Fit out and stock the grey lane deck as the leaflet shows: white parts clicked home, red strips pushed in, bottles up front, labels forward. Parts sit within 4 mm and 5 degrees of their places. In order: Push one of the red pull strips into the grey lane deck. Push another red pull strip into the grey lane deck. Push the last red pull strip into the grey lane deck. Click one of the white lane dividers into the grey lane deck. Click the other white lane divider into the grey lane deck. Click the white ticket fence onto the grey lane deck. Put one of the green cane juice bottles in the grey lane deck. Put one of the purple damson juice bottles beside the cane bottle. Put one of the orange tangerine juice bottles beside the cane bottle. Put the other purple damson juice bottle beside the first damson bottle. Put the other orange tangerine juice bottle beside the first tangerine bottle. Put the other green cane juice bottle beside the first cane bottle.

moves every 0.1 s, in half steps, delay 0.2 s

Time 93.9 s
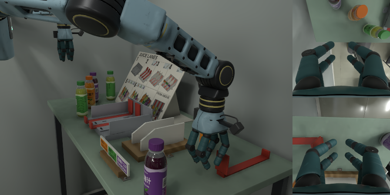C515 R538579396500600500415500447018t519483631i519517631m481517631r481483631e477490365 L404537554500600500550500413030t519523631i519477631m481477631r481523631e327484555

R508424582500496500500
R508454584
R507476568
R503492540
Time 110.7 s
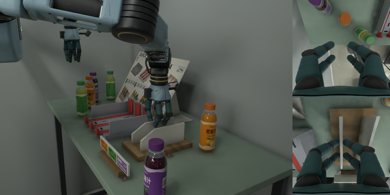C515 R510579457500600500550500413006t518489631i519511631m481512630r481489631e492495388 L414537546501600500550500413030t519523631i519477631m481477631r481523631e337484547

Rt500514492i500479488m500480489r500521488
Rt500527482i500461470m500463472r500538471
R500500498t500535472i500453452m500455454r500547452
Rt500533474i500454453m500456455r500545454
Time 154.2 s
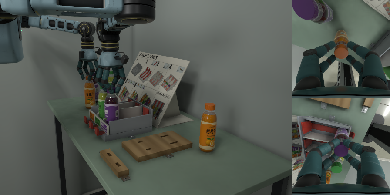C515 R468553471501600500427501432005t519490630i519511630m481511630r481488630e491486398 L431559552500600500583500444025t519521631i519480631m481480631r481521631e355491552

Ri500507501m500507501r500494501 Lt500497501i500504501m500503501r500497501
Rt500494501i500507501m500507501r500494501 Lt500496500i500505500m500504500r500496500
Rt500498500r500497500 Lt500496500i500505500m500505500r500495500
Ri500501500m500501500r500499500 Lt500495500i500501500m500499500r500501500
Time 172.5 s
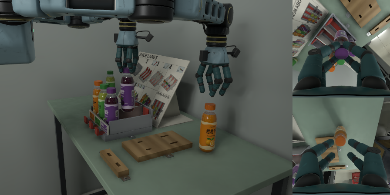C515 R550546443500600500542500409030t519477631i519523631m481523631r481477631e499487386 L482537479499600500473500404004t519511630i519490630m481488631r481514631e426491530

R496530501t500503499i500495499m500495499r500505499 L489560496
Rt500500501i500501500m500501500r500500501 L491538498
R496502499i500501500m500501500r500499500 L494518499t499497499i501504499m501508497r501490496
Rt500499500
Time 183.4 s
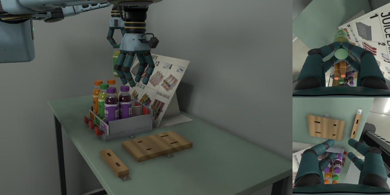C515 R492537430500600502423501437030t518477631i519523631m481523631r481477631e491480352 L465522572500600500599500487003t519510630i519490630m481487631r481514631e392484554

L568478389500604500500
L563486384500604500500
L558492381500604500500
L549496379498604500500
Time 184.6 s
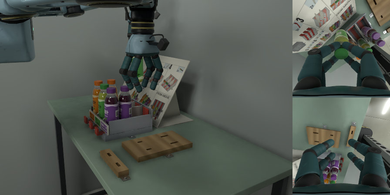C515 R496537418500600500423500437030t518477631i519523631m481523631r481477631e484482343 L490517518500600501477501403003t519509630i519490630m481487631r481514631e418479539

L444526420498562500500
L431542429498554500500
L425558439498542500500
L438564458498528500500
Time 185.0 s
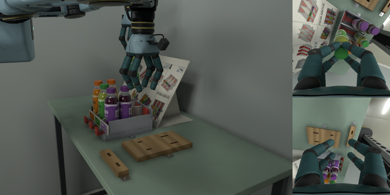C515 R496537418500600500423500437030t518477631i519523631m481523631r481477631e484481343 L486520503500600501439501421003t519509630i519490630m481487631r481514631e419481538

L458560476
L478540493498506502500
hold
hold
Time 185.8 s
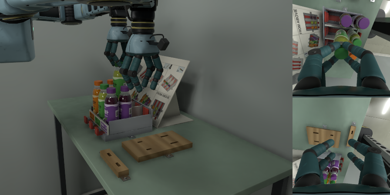C515 R496537418500600500423500437030t518477631i519523631m481523631r481477631e484481343 L473533492500600500421500439003t519509630i519490630m481487631r481514631e415487541

R497498503 L497498503
L497498505
R497498503
L497498503
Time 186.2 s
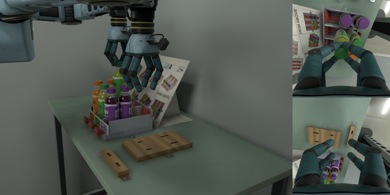C515 R496537419500600500423500437030t518477631i519523631m481523631r481477631e484481343 L473533492500600500421500439003t519509630i519490630m481487631r481514631e415487541

hold
hold
hold
hold
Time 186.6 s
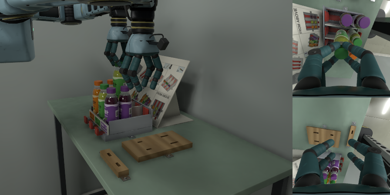C515 R496537419500600500423500437030t518477631i519523631m481523631r481477631e484481343 L473533493500600500421500439003t519509630i519490630m481487631r481514631e415487542

L496514499
L496534499502500502500
L495558497
L493572495502500502500
L490578494502502502500
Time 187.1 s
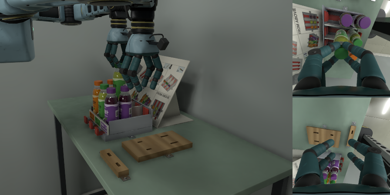C515 R496537419500600500423500437030t518477631i519523631m481523631r481477631e484481343 L473536493499600500421500439003t519509630i519490630m481487631r481514631e415488542

L489574494
L491556496
L494538499
L494518499
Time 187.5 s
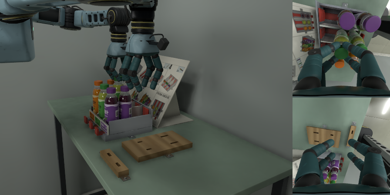C515 R496537419500600500423500437030t518477631i519523631m481523631r481477631e484481343 L473547492498600502421500439003t519509630i519490630m481487631r481514631e415494541

L496506501
hold
hold
Lt500497499i500506498r500492497
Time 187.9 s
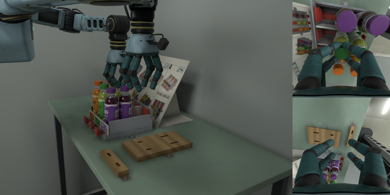C515 R496537419500600500423500437030t518477631i519523631m481523631r481477631e484481343 L472554492498600502420500439003t519509630i519491630m481487631r481514631e415496541

Lt500500499i500502499m500505498r500495498
Lt500505500i500496500m500499499r500501499
L496498501t500508501i500492501m500495500r500504500
Lt500508501i500491501m500495500r500504500
Lt500507502i500492502m500495501r500504501
L498498500t500503501i500496501m500498501
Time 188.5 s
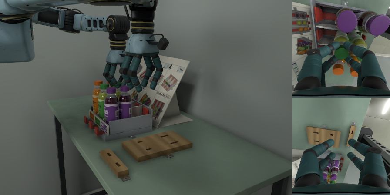C515 R496537419500600500423500437030t518477631i519523631m481523631r481477631e484481343 L472554492498600502420500439010t519514630i519488630m481485631r481516630e415496541

Lt500503500i500497500m500497500r500503500
L498496500
L498492500t500503500i500496500m500496500r500504500
L498476500i500497500
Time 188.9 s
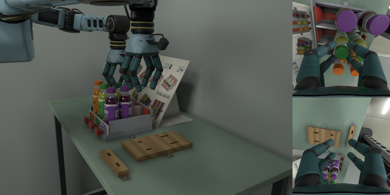C515 R496537419500600500423500437030t518477631i519523631m481523631r481477631e484481343 L472553492498600502420500439024t519520631i519480631m481481631r481520631e415496541

L495458503
L481440516
L463432535
L434440565500500498500
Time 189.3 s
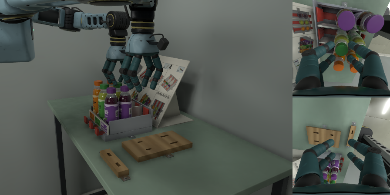C515 R496537419500600500423500437030t518477631i519523631m481523631r481477631e484481343 L472549492498600502420500439029t519523631i519477631m481478631r481523631e415494541

L409452591498500498500
L391468610
L382480618498500500500
L382488618498500500500
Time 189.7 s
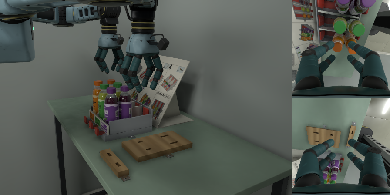C515 R496537419500600501423500437030t518477631i519523631m481523631r481477631e484481343 L461539503500600501420501440030t519523631i519477631m481477631r481523631e404490549

L389494610
L409496589
L432500564
L461500537
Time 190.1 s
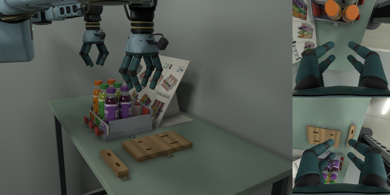C515 R496537419500600500423500437030t518477631i519523631m481523631r481477631e484481343 L442537522501600500420501440030t519523631i519477631m481477631r481523631e377488557

hold
hold
hold
hold
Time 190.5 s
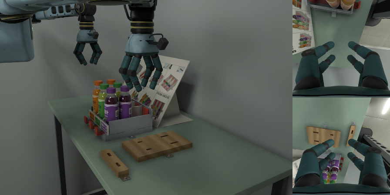C515 R496537419500600500423500437030t518477631i519523631m481523631r481477631e485481343 L436537529500600500420500440030t519523631i519477631m481477631r481523631e365487556

hold
hold
hold
L500500498
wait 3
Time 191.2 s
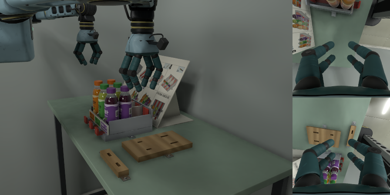C515 R496537419500600500423500437030t518477631i519523631m481523631r481477631e485481343 L436537529500600500420500440030t519523631i519477631m481477631r481523631e365487556

hold
hold
hold
hold
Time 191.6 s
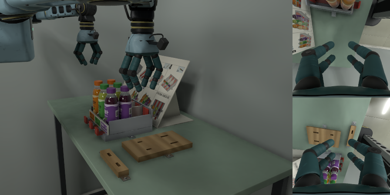C515 R496537419500600500423500437030t518477631i519523631m481523631r481477631e485481343 L436537529500600500420500440030t519523631i519477631m481477631r481523631e365487556

hold
hold
hold
hold
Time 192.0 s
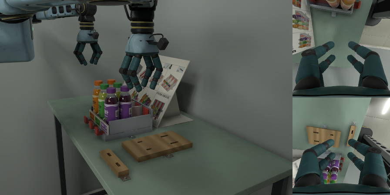C515 R496537419500600500423500437030t518477631i519523631m481523631r481477631e485481343 L436537529500600500420500440030t519523631i519477631m481477631r481523631e365487556

done
